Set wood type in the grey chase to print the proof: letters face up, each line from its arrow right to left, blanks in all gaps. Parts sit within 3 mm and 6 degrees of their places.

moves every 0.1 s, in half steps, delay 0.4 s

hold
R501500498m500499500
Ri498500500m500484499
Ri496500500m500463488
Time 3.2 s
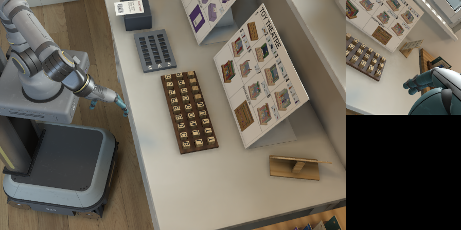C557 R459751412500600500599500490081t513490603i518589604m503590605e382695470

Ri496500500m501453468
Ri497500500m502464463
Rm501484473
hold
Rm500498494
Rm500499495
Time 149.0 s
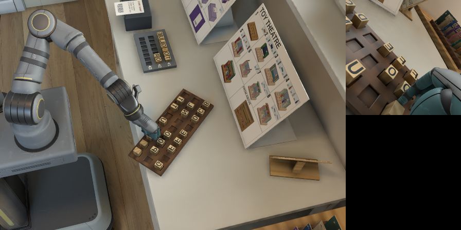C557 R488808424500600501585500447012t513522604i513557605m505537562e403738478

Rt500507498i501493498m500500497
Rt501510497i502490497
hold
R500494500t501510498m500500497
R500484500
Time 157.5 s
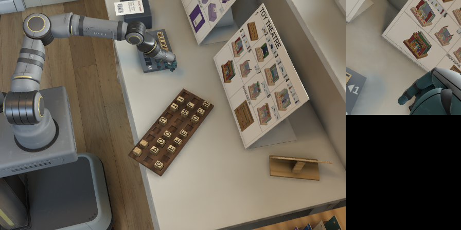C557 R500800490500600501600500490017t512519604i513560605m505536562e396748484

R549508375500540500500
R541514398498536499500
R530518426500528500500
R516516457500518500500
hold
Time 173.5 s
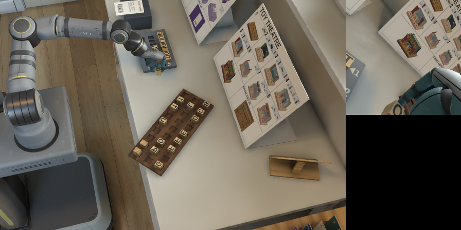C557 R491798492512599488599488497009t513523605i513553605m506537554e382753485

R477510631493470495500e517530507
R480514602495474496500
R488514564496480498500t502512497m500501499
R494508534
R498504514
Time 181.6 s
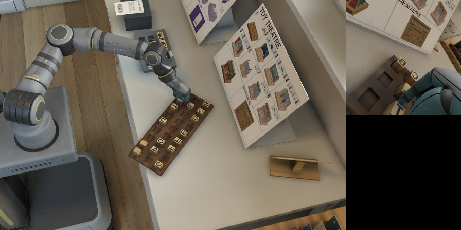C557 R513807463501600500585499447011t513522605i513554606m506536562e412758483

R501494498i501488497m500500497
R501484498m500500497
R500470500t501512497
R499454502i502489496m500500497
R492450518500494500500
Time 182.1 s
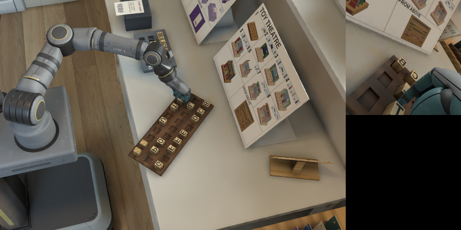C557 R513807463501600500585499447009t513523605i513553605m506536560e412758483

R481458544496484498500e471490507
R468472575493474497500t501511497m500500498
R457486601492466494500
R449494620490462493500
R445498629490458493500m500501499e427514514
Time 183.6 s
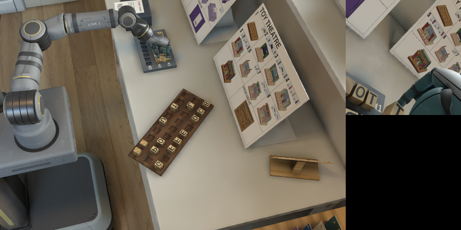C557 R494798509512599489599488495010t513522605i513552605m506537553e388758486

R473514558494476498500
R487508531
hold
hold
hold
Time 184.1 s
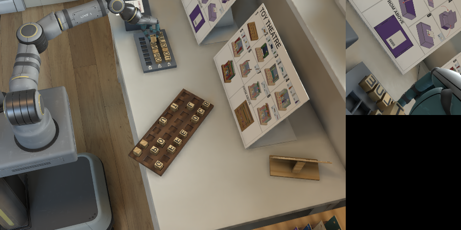C557 R484799533520597486596484524010t513522605i513552605m506537553e385762487

R501500498
hold
R501506498502500496500
R501514498502500490500
R502522496501500487500
R503522497
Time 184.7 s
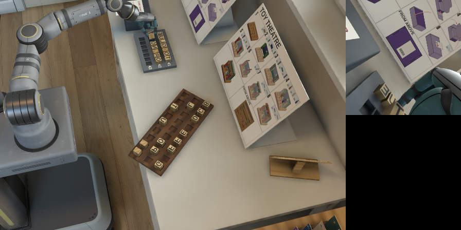C557 R482800537521597486594484530010t513522605i513552605m506537553e385762487

R501520498
R497516501
R498514499504500506500
R503512497511500515500
R509512493519500528500t501513496
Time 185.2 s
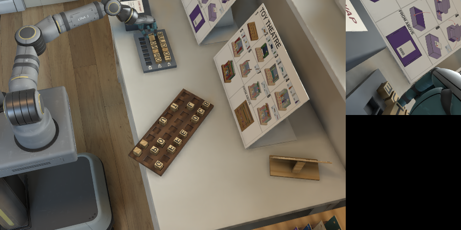C557 R482804537526596487593479530010t513522605i513552605m506537553e383765487

R513514490526500535500
R511510489525498534500
R508506492t501511497
hold
hold
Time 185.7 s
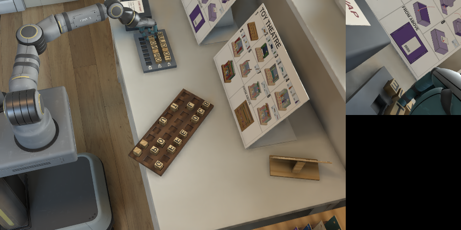C557 R482807537518598492595485528009t513523604i513553605m506537553e384764487

hold
hold
Rt501508498i501492498
Rt500503499i500497499
Rt500499500i500501500
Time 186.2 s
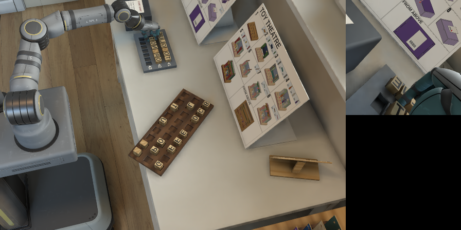C557 R483808537506600501596494528009t513523604i513553605m506537553e388757486

Rt500499500i500501500
Rt500498500i500502500
Rt500498500i500502500
Rt500497500i500502500
Rt500499500i500503500m500499502
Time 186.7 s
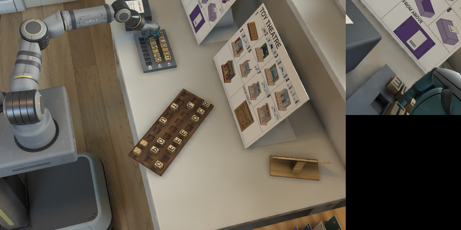C557 R483808536506600501596494528011t512522604i513554606m506537553e388757486

Rm500500505
Rt500501500m500499506
Rm499500505
Rm500499503
Rm500500502
hold
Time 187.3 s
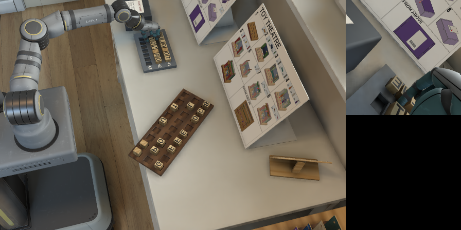C557 R483808536506600501596494528015t512520604i513558606m506537555e388757486

hold
R501490498
R501478498
R502464496e499490497
R501458487500502500500m500500501e494490498
R500460463500508500500
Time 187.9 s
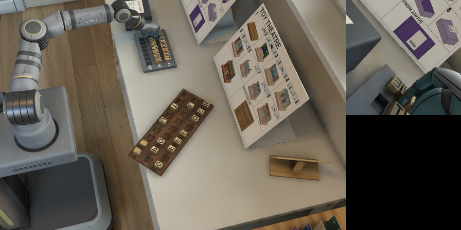C557 R483808536506600501596494528014t512520604i513558606m506536560e388757486

R500468433501516503500m500500501
R499480400501522503500
R498490373501526503500m500500501
R498496358499528502500e455476487
R497500349499530502500e460480487
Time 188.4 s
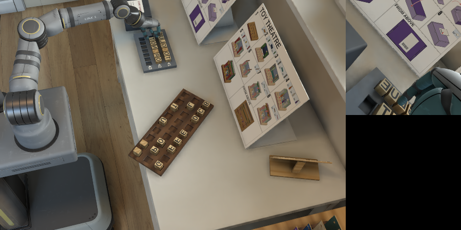C557 R483802534506600501596494526015t512520604i513559606m506536561e388755486

R498500347499530502500e468482489
R497500344499530502500e477478488
R497500344499532502500e483478488
R496500346498532504500e491478490
R498500347498532504500e501478492
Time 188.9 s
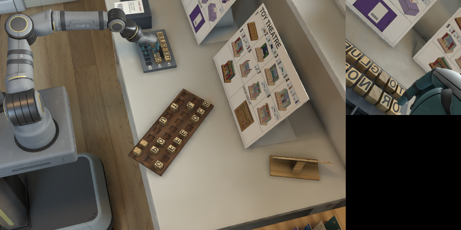C557 R483800509505600501599495509015t512520604i513559606m506536562e380749483

R498500347498530504500e509478493
R498500347501530503500e516478494
R498500347501530503500
R496500346501530503500
R498500347499530502500
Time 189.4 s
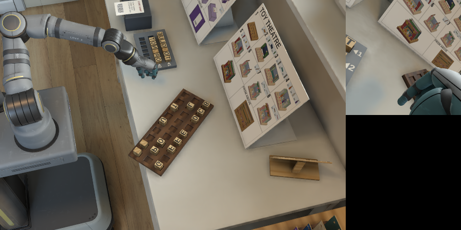C557 R482800482503600500599497490015t512520604i513559606m506536562e377745481

R498502347499530502500e553474494
R498502347499530502500
R496506346499530502500
R496510351499530502500
R498516377499526502500
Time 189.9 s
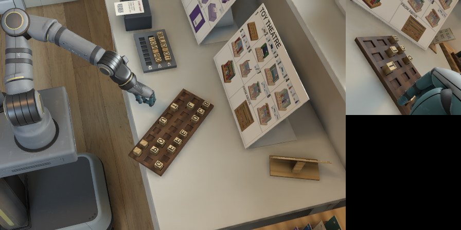C557 R482800452502600501595498470015t512520604i513559606m506536562e382739479

R498518412499522502500
R500514450
hold
R500504489
hold
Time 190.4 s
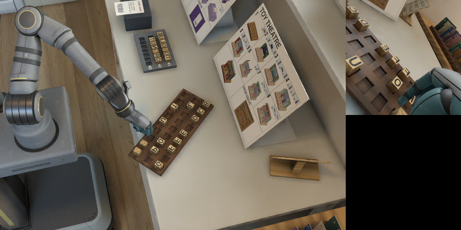C557 R482802422501600501587500451015t512520604i513559606m506536562e396733476

hold
hold
R506508496500502500500t500499500i500501500
R509514493e517506501
R510520491
R507520494
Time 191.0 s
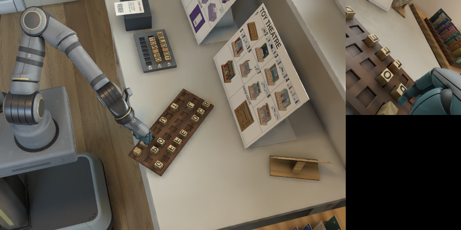C557 R482803417500600500585500447015t512520604i513559606m506536562e400732475

R503516497
R503512499
R503508499
hold
hold
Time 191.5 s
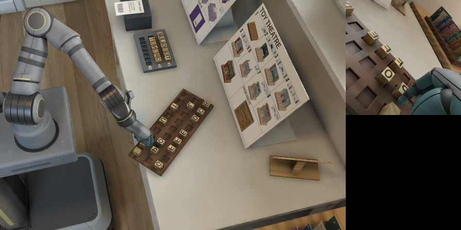C557 R483806416500600500584500446016t512520604i513560606m506536562e403732475

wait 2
Rt500504500i500494499
hold
Rt500504500i500495500
Rt500504500i500496500
Rt500502500i500498500
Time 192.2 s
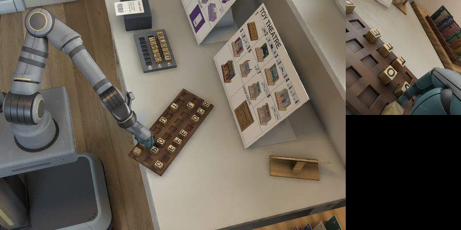C557 R483807416500600500584500446016t512520604i513560606m506536562e404732475

Rt501506498i501494498m500500498
Rt501510497i502491497m500500497
hold
R501494498t501511497i501490497m500500497
R500486500m500500497
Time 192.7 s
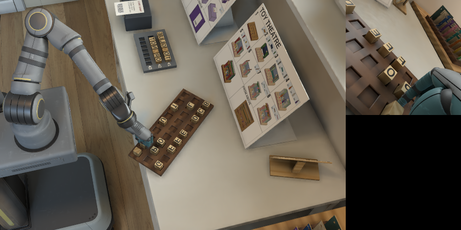C557 R483807416500600500584500446010t512523605i513555606m506536562e404732475

R500470500
R500454504t501510498m500500497
R500450520500498500500
R499460548498492499500
R500474581494484498500m500500498
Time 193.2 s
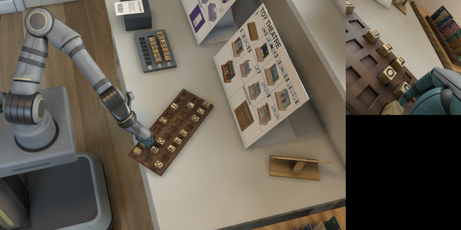C557 R483807416500600500584500446009t513524604i513554605m506536558e403732475

R499486610493478497500e423540528
R499494630493474497500e417548528
R499498641493472497500m500501499
R499500645493472495500
R496500646493472495500
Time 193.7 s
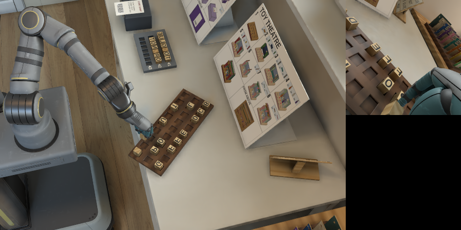C557 R483799422501600499586499449009t513524604i513554605m506536555e396734477

R496500646493472495500
R496500646493472497500e454544506
R498500647494472498500e462546508
R498500647494472498500e473540506
R499500645493472495500e481536505
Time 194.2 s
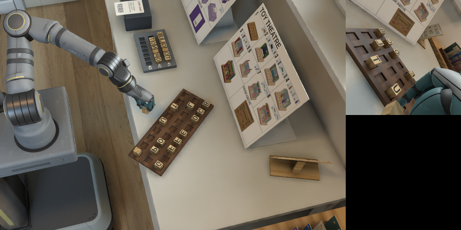C557 R482798449504600494594494466009t513524604i513554605m506537553e381743481

R499500645493472495500e487532505
R497500644493472495500e495530507
R497500644493472495500e503530508
R497500644495472496500e511530509
R497502644494472498500
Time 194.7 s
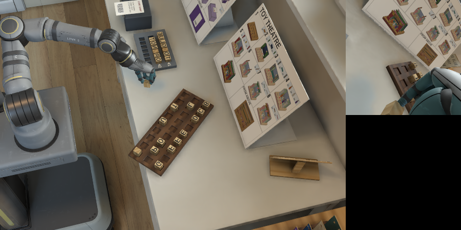C557 R482798477509599490598490484009t513524604i513554605m506537553e373752482

R499500645494472498500
R499500645493472495500
R499502645493472495500
R497506644493472495500
R498510627495474496500e555522508
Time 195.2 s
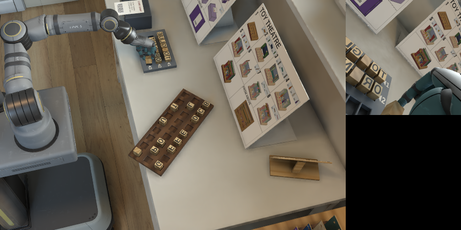C557 R481798503513598488599487501009t513524604i513554605m506537553e374758484

R499512600497478497500e549524508
R499512563497484497500
R501508533
R501506513500494500500
hold
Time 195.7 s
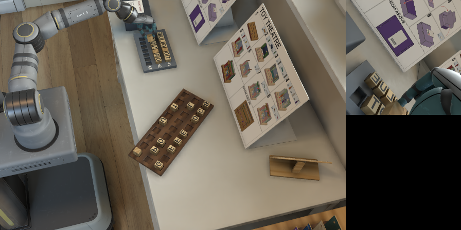C557 R481799534519597485596484522009t513524604i513554605m506537553e384762486

hold
R501498498
hold
R501502498
R502512496
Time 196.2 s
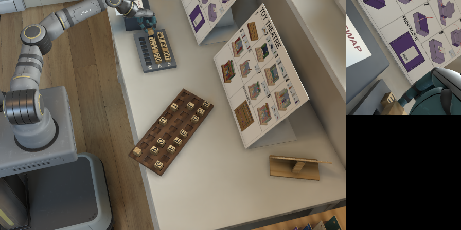C557 R480801543521597485594484529009t513524604i513554605m506537553e388764487

R502520494
R502522496
R501518498
R496516500
R496512500505500504500
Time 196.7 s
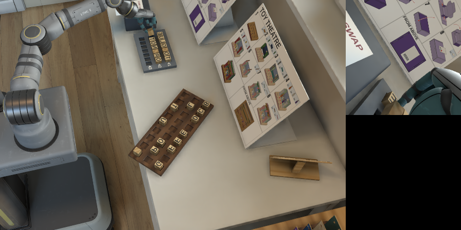C557 R480802542521597485594484529009t513524604i513554605m506537553e388764487

R502512496513500516500
R509512493519500526500
R514514488525500534500
R513514490523500534500
R508508492517500522500
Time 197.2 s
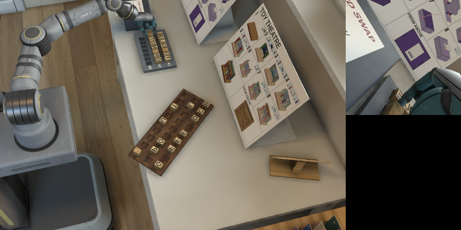C557 R480805542520597486594484529009t513524604i513554605m506537553e387766487

R504502495510500513500
hold
hold
hold
Rt500508498i501493498
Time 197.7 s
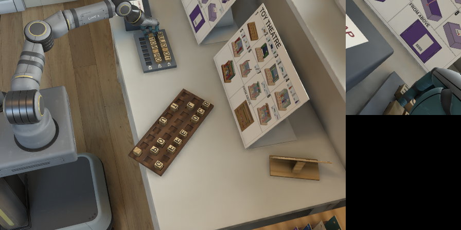C557 R481808541502600499596498528009t513524604i513554605m506537553e392759487

Rt500503499i500497499
Rt500499500i500501500
Rt500498500i500501500
Rt500498500i500502500
Rt500498500
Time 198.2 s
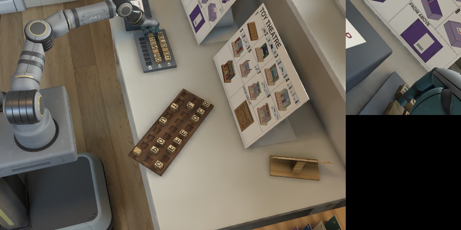C557 R481808541500600501596500528009t513524604i513554605m506537553e392758486

hold
Rm500500502
Ri500501500m500500505
hold
Ri500501500m499500505
Rm499500504
Rm500499503
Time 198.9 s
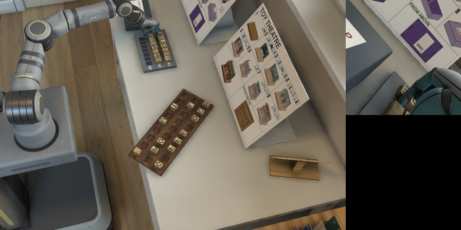C557 R481808541500600501596500528014t512521604i513557605m506537554e392758486

Rm500500503
hold
R503498499
R503490499
R502478496
R502464494
R503458488500502500500
